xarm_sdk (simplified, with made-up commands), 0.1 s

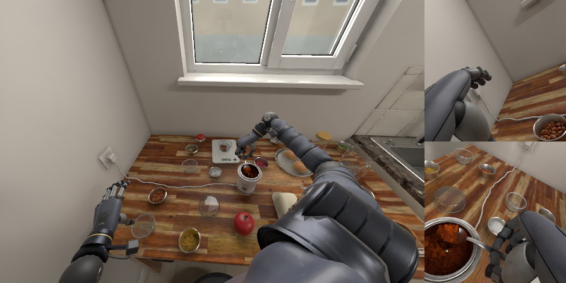R 410 -465 149, -22 17 -96, 60 80 0, 0, tips 18 36 106, 19 54 108, 7 44 65, -10 42 58, -21 41 53. L 497 44 173, 54 -37 -76, -73 24 -64, 96, tips 15 23 117, 21 -117 117, 4 -117 118, -13 -118 115, -27 -112 97. Base. Head -37 41. Camera 118 -51 682, 60 -45 -66, -60 -80 0
right.set_servo_cartesian([410.1, -465.5, 148.6, 179.9, -16.3, 143.1])
right.set_gripper_position(0)
right.move_thumb(17.8, 35.5, 106.2)
right.move_index(18.8, 53.7, 108.1)
right.move_middle(6.9, 44.3, 65.2)
right.move_ring(-9.7, 41.8, 58.3)
right.move_little(-21.1, 41.2, 52.7)
left.set_servo_cartesian([496.8, 44.3, 173.4, -140.0, -8.0, -115.1])
left.set_gripper_position(850)
left.move_thumb(15.3, 23.1, 117.1)
left.move_index(21.1, -116.8, 117.4)
left.move_middle(3.7, -117.1, 118.5)
left.move_ring(-12.8, -117.9, 114.9)
left.move_little(-27.3, -111.6, 97.0)
base.move(0.0, 0.0, 0.0)
head.move(-36.7, 41.1)

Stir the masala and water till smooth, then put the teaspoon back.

right.set_servo_cartesian([410.0, -465.4, 148.6, 179.9, -16.3, 143.1])
right.move_thumb(17.3, 39.6, 104.1)
right.move_index(19.8, 48.8, 105.1)
right.move_middle(6.8, 44.3, 65.1)
right.move_ring(-9.7, 41.9, 58.6)
right.move_little(-20.8, 41.3, 52.7)
left.set_servo_cartesian([496.7, 44.4, 173.2, -140.0, -8.0, -115.1])
left.move_thumb(14.7, 23.3, 117.1)
left.move_index(20.7, -117.5, 116.9)
left.move_middle(3.8, -117.2, 118.4)
left.move_little(-28.3, -114.0, 95.4)
